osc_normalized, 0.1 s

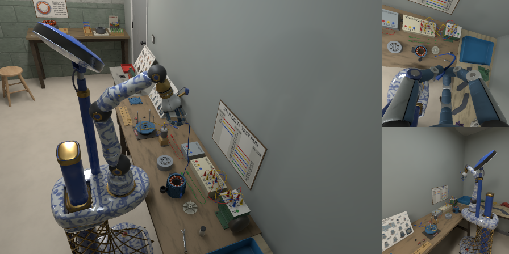R 323 -125 644, 40 -18 -90, -34 -94 4, 4, tips 0 -13 145, 6 6 143, -5 6 143. Base. Camera -59 -966 1302, 37 71 -59, 92 -39 11

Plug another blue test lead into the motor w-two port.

[-0.064, -0.055, -0.061, 0.030, 0.057, -0.095, 0.80, 0.000, 0.000, 0.000, 0.000, 0.000, 0.000, 0.000, 0.000, 0.000, 0.000, 0.000, 0.000]
